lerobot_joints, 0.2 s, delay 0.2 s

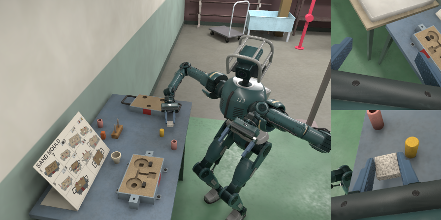R joints 106 97 -118 129 -64 35 -43, 383 -247 79, 44 69 -58, 84 -54 -1, 39. L joints 135 73 -100 125 -107 81 59, 469 316 325, 81 10 -57, 12 -99 0, 110. Torso joints 334. Base. Camera 1175 831 1067, -47 -68 -56, -82 57 1
{"right_j1.pos": 105.7, "right_j2.pos": 96.5, "right_j3.pos": -117.8, "right_j4.pos": 129.3, "right_j5.pos": -64.4, "right_j6.pos": 34.7, "right_j7.pos": -43.4, "right_grip.pos": 35, "left_j1.pos": 135.3, "left_j2.pos": 72.8, "left_j3.pos": -99.9, "left_j4.pos": 124.8, "left_j5.pos": -106.7, "left_j6.pos": 80.6, "left_j7.pos": 58.6, "left_grip.pos": 100, "t1.pos": 334.3, "forward.pos": 0.0, "left.pos": 0.0, "turn_left.pos": 0.0}

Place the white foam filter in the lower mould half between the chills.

{"right_j1.pos": 106.5, "right_j2.pos": 77.3, "right_j3.pos": -112.9, "right_j4.pos": 124.8, "right_j5.pos": -78.3, "right_j6.pos": 28.4, "right_j7.pos": -15.3, "right_grip.pos": 25, "left_j1.pos": 135.3, "left_j2.pos": 72.8, "left_j3.pos": -99.9, "left_j4.pos": 124.8, "left_j5.pos": -106.7, "left_j6.pos": 80.6, "left_j7.pos": 58.6, "left_grip.pos": 100, "t1.pos": 334.3, "forward.pos": 0.3, "left.pos": 0.0, "turn_left.pos": 0.0}
